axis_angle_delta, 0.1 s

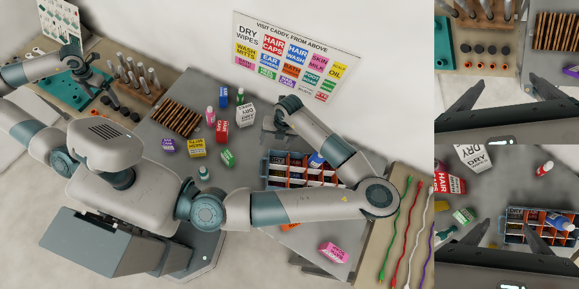R 441 -367 998, 0 0 -100, 15 -99 0, 94. L 401 432 1003, 0 0 -100, 0 -100 0, 128. Base. Camera -32 -318 1890, 39 17 -90, 35 -94 -3

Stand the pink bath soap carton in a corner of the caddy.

right position: 0.0 -0.2 -0.1; rotation: 0.95 -0.30 0.02 0.3
left position: 0.0 -0.2 0.1; rotation: 0.99 -0.05 0.12 0.2
base: -1.4 -4.6 -5.8
